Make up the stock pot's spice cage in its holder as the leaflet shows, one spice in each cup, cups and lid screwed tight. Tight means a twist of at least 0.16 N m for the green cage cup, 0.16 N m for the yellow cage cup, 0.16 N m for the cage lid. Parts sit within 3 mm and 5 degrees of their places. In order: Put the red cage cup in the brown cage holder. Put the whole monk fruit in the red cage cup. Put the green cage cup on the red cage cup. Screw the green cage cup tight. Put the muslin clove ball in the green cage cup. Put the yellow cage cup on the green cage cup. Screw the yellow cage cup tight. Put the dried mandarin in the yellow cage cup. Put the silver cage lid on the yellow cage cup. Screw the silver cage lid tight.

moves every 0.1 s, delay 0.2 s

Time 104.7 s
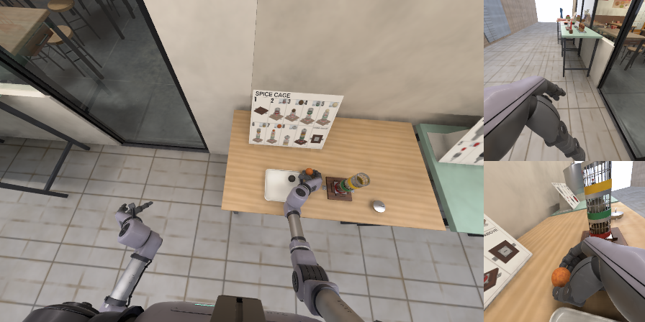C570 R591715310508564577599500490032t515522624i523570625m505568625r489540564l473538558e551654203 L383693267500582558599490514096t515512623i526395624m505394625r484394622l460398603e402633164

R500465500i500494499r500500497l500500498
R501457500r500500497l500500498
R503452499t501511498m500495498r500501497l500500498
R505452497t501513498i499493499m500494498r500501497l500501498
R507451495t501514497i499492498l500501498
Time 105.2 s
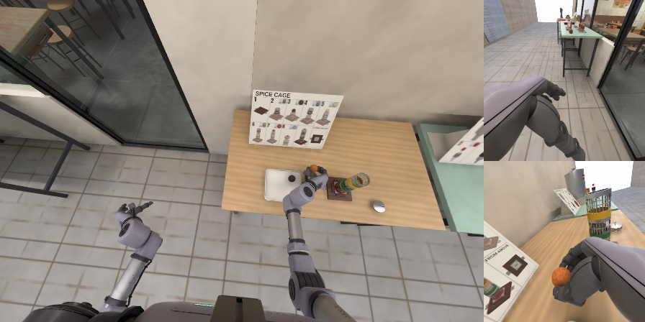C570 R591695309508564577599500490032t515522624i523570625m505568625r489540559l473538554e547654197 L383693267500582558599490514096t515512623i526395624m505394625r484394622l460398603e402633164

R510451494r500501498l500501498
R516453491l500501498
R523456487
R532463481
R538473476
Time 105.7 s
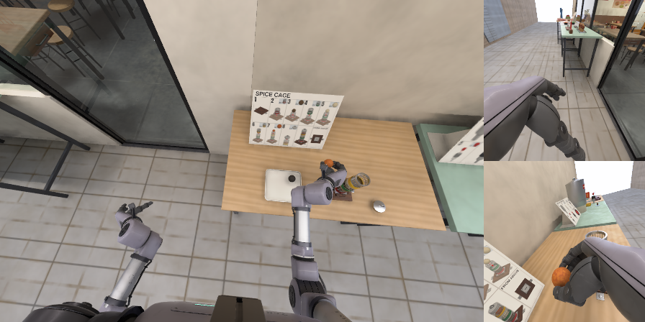C570 R599669304508564577599500490031t515522624i522569625m505568625r488542556l472540551e550655193 L383693267500582558599490514096t515512623i526395624m505394625r484394622l460398603e402633164

R544481472499500499500
R546489472
R542499475
R533507480
R519513488
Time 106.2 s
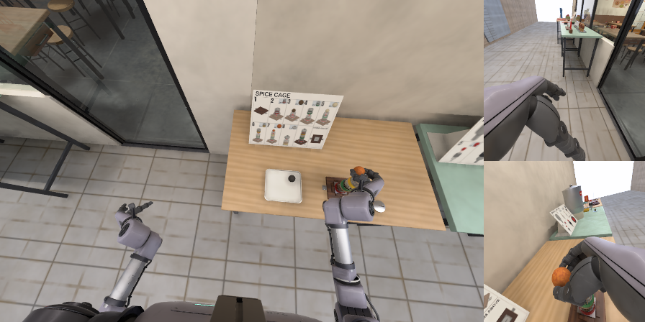C570 R619660291508564576600499490031t515522624i522569625m505568625r488542556l472540551e577650180 L383693267500582558599490513096t515512623i526395624m505394625r484394622l460398603e402633164

R506515496
R500512499500501500500
R500506500
hold
hold
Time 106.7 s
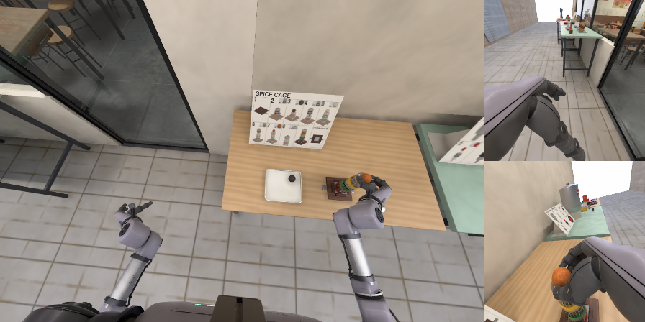C570 R626667287508564576599500490031t515522624i522569625m505568625r488542556l472540551e589643172 L383693267500582558599490514096t515512623i526395624m505394625r484394622l460398603e402633164

hold
Rt502510498i500495499m500495498r500501500
Rt501504500i500498500m500498500
Rt500499500i500501500m500501500r500499500
Rr500499500
Ri500501500m500501500
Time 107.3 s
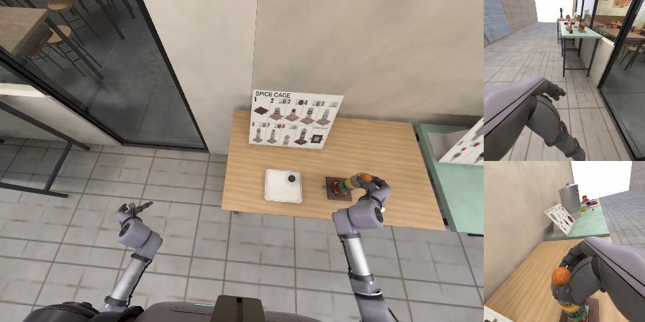C570 R626667287508564576599499489034t515521624i523570625m505568625r488542556l472540551e589643172 L383693267500582558599490514096t515512623i526395624m505394625r484394622l460398603e402633164

Rt500499500i500501500m500501500
Rt500497500i500503500m500503500
Rt500493500i501507500m500509500r500499503l500499502
Rt500491500i501509500m500511500r500499505l500499504
Rt500490500i501511500m500515500r500498506l500499505
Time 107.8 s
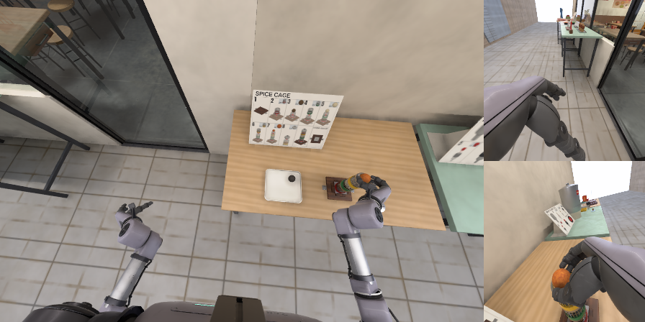C570 R626667287508564576599499489041t515517624i523574625m505572625r488541557l472539552e589643172 L383693267500582558599490514096t515512623i526395624m505394625r484394622l460398603e402633164

Rt500490500i501511500m500517499r500499506l500499505
Rt500492500i501509500m500517499l500499504
Rt500496500m500512499r500500503
Rm500503500
Rm500495501l500500501
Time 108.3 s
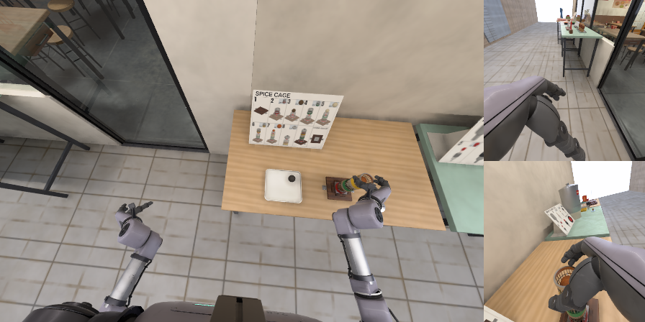C570 R626667287508564576599499489074t515504624i524589625m505596624r489540565l473538559e589643172 L383693267500582558599490514096t515512623i526395624m505394625r484394622l460398603e402633164

Rm500494501
hold
Rm500498500
hold
hold
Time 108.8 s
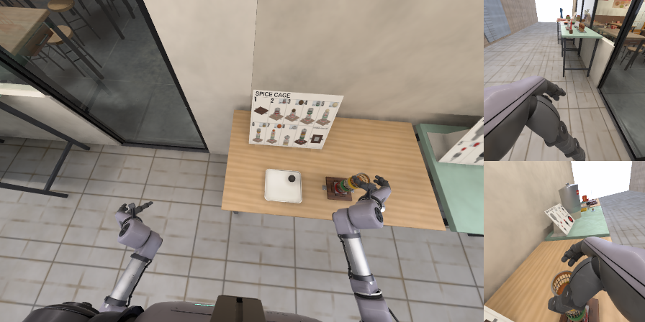C570 R626667287508564576599499489072t515503624i524590625m505591625r489540566l473538560e589643172 L383693267500582558599490514096t515512623i526395624m505394625r484394622l460398603e402633164

hold
hold
R500490500499499500500t500498500i500503500m500502500
R502479501498496500500
R512476506492490500500i500502500
R524480512485484500500
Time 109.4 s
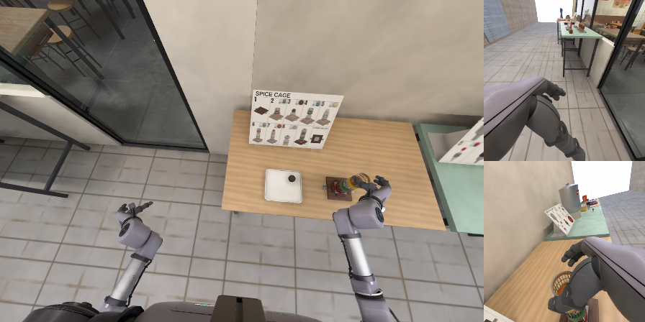C570 R626664287507565576600500491074t515503624i525592626m505591625r489540566l473538560e593641172 L383693267500582558599491514096t515512623i526395624m505394625r484394622l460398603e402633164

R535496519478479498500
R542512523474476495500
R545520524473473493500
R545523521474472490500
R543526512476469487500
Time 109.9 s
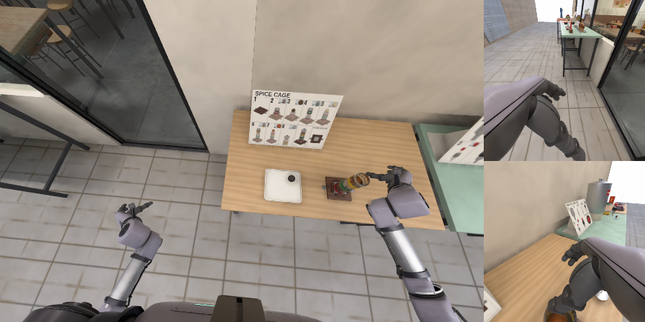C570 R642663295488588546596499528076t515502624i525592625m505592625r489540566l473538560e617624185 L383693267500582558599490514096t515512623i526395624m505394625r484394622l460398603e402633164

R538530500480466486500
R532533482485465487500
R525532468491467490500
R517530458496469493500
R511526453499472496500
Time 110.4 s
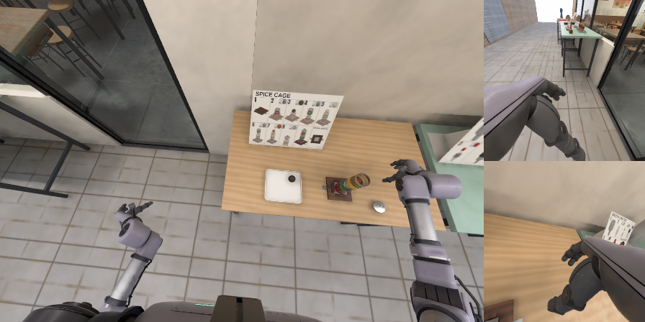C570 R664678292494600504561500579076t515502624i525592625m505592625r489540566l473538560e619622194 L383693267500582558599490514096t515512623i526395624m505394625r484394622l460398603e402633164

R509523454500475498500
R507520460500479500500
R505516469500484500500
R503510479500489500500
R501506488499494500500
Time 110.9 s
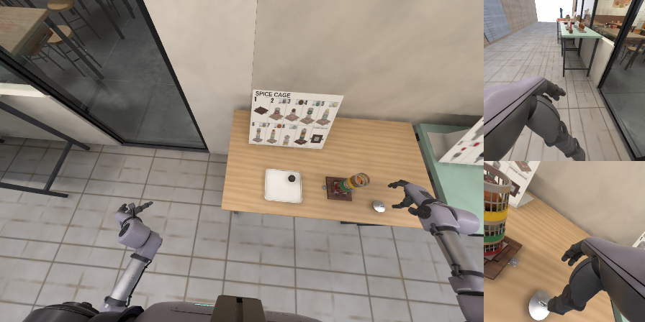C570 R670691269500600500518500598076t515502624i525592625m505592625r489540566l473538560e628607182 L383693267500582558599490514096t515512623i526395624m505394625r484394622l460398603e402633164

R501503495
R500502498
hold
R499500499500499500500
hold
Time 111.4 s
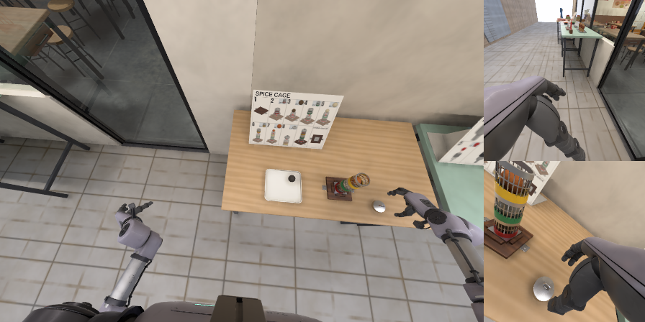C570 R670693265500600500511500599076t515502624i525592625m505592625r489540566l473538560e628606182 L383693267500582558599490514096t515512623i526395624m505394625r484394622l460398603e402633164

R500500500500500500500
hold
R500502500
R501509500
R501518500
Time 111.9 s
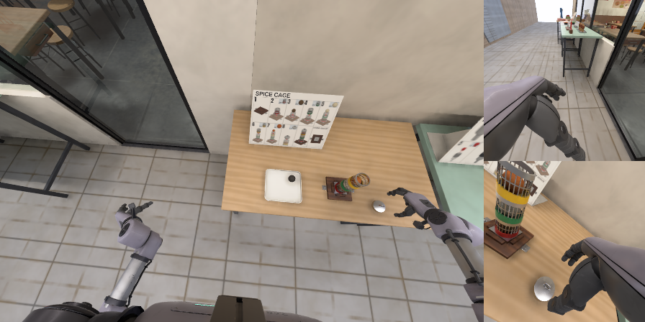C570 R670693264500600500510500599076t515502624i525592625m505592625r489540566l473538560e628606182 L383693267500582558599490514096t515512623i526395624m505394625r484394622l460398603e402633164

R500527500
R500533500
R500532501
R500529501
R500523500
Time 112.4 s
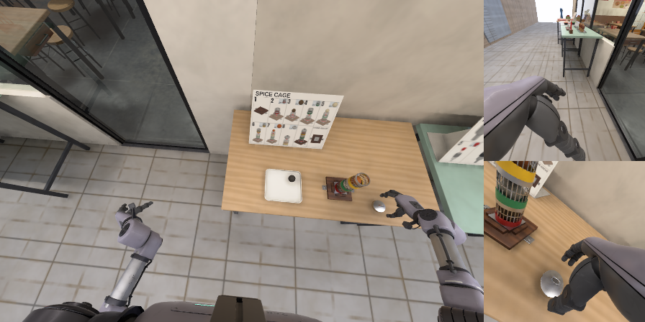C570 R670708264500600500510500600076t515502624i525592625m505592625r489540566l473538560e620620190 L383693267500582558599491514096t515512623i526395624m505394625r484394622l460398603e402633164

R500517500
R500509500
hold
hold
hold
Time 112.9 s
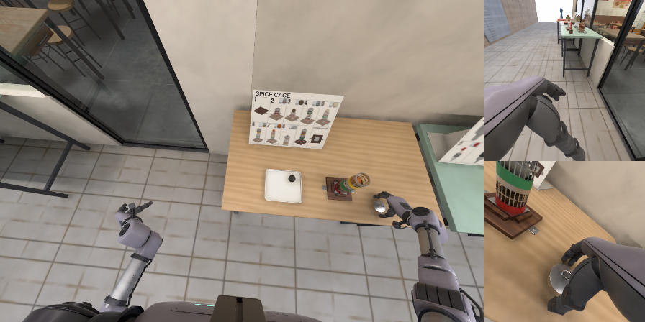C570 R670716264500600500510500600076t515502624i525592625m505592625r489540566l473538560e617625196 L383693267500582558599490514096t515512623i526395624m505394625r484394622l460398603e402633164

Rt500502500i500499500m500498500
Rt500505500i500495500m500495500
Rm500495500
Rt500505500i500495500m500495500
Rt500505500i500495500m500495500
Ri500495500m500495500
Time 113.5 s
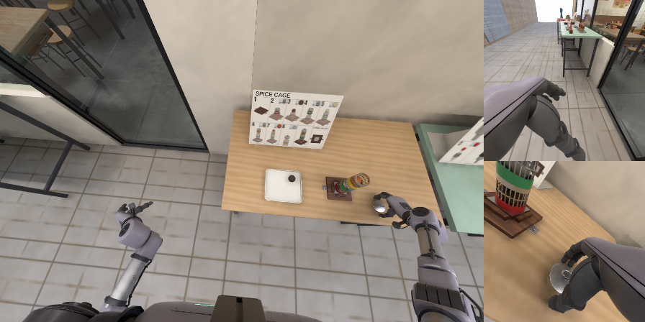C570 R670716264500600500510500600066t515507624i524587625m505587625r489540566l473538560e617625196 L383693267500582558599490514096t515512623i526395624m505394625r484394622l460398603e402633164

Rt500504500i500495500m500495500
Rt500504500i500495500m500495500
Rt500504500i500495500m500495500
Rt500499500i500495500m500500501
Rt500503500i500499500m500499500
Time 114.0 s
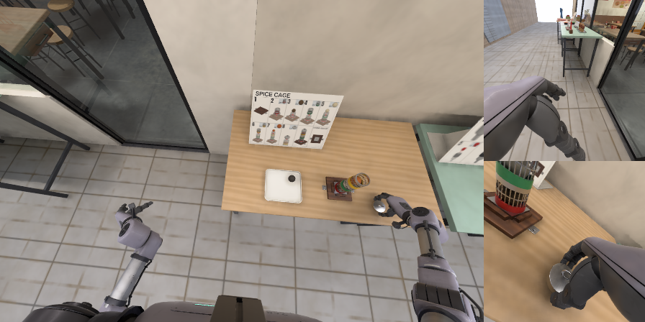C570 R670716264500600500510500600054t515511624i523579626m505580626r489540566l473538560e617625196 L383693267500582558599490514096t515512623i526395624m505394625r484394622l460398603e402633164

Rt501510499i500497500m500496499r500501498l500500498
Rt501518498i500494499m500492498r500500497
Rt501518498i499492499m500492498r500500497l500500497
R500498500t501518498i499490499m500490498r500500497
R499490501500499500500r500500497l500500498
R496482502500494500500r500500497l500500498
R485478508500481500500t502519497r500500497l500500498
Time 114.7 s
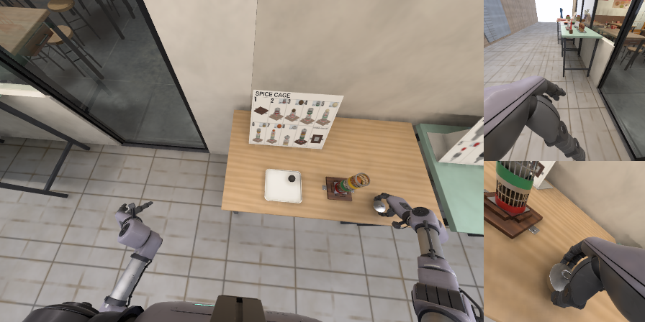C570 R670715264500600500510500600051t514513624i523579625m505579625r489540562l473538556e617624195 L383693267500582558599490514096t515512623i526395624m505394625r484394622l460398603e402633164

R473479514500468500500
R469482517500462501500r500501498l500501498
R469485517500462501500
R476489513500470501500
R483492508500479501500r500501499l500501498
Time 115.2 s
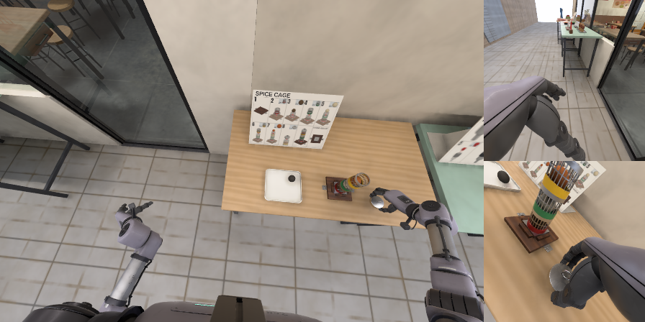C570 R659705270500600500462500593050t515513624i523579626m505579625r488541558l473538553e620621198 L383693267500582558599491514096t515512623i526395624m505394625r484394622l460398603e402633164

R491496504500489501500
hold
Rr500501499l500501499
hold
hold
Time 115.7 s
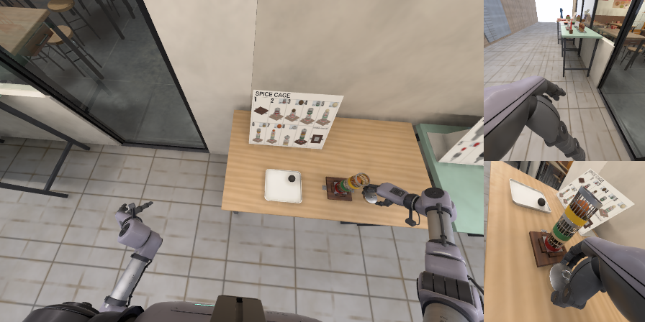C570 R653702274500600500439500580050t515513624i523579626m505579625r488542556l472540551e619622203 L383693267500582558599490514096t515512623i526395624m505394625r484394622l460398603e402633164

hold
R500500501
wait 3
R500498500 L500499500
R500493500e500493500 L500493500e500494500
R501486500e500486501 L500486500e500486500
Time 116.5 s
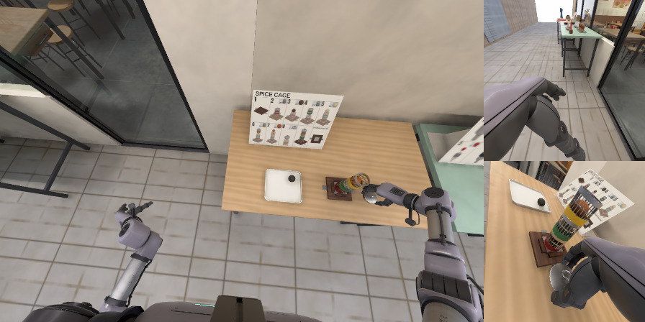C570 R653702274499600500440500580050t515513624i523579626m505579625r488543556l472540550e619622203 L383693267500582558599490514096t515512623i526395624m505394625r484394622l460398603e402633164

R501479500e501480499 L500480500e499480500
R500475500e502478496 L500475500e497478500
R500475500e502477496 L500475500e497477500
R500478500e501479499 L500479500e499480500
R500479500e500480500 L500481500e500480500
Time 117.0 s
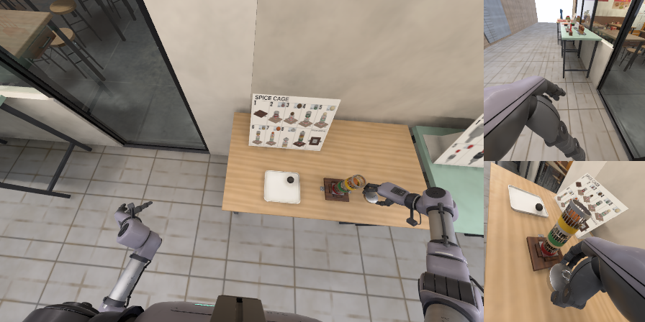C569 R652695281500600500438500579050t515513624i523579626m505579625r488543556l472540550e620615209 L383686270499582558598491515096t515512623i526395624m505394625r484394622l460398603e402626168

R500480500e499480501 L500481500e501480500
R500480500e499480501 L500480500e501480500
R500480501e500480500 L500479501e500480500
R500481500e500481500 L500481500e500481500
R500481500e500481500 L500481500e501481500
